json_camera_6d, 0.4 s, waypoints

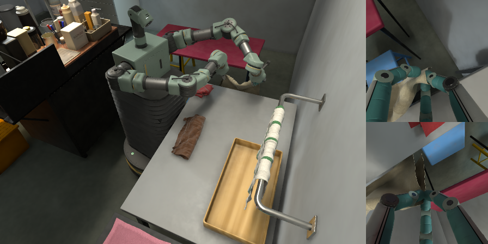R 258 -310 1530, 27 17 95, -19 -96 22, 0, tips 0 -13 145, 4 -2 147, -6 0 147. L 468 -248 1461, 39 21 90, 87 22 -43, 6, tips 0 0 147, 18 -10 143, -9 -8 148. Base. Camera 1769, -4 -68 -73
{"right": {"position": [0.258, -0.310, 1.530], "rotation": [-0.945, 0.242, 0.222, -0.192, -0.956, 0.224], "gripper": 0.000, "thumb": [0.000, -0.013, 0.145], "index": [0.004, -0.002, 0.147], "middle": [-0.006, 0.000, 0.147]}, "left": {"position": [0.468, -0.248, 1.461], "rotation": [0.282, -0.955, 0.095, 0.875, 0.215, -0.434], "gripper": 0.006, "thumb": [0.000, 0.000, 0.147], "index": [0.018, -0.010, 0.143], "middle": [-0.009, -0.008, 0.148]}, "base": [0.000, 0.000, 0.000]}

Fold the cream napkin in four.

{"right": {"position": [0.258, -0.310, 1.530], "rotation": [-0.945, 0.242, 0.222, -0.192, -0.955, 0.224], "gripper": 0.007, "thumb": [0.000, -0.007, 0.142], "index": [-0.014, -0.008, 0.136], "middle": [0.011, -0.006, 0.137]}, "left": {"position": [0.468, -0.248, 1.461], "rotation": [0.282, -0.955, 0.095, 0.874, 0.215, -0.435], "gripper": 0.011, "thumb": [0.000, -0.011, 0.140], "index": [0.019, -0.011, 0.142], "middle": [0.008, 0.004, 0.137]}, "base": [0.000, 0.000, 0.000]}
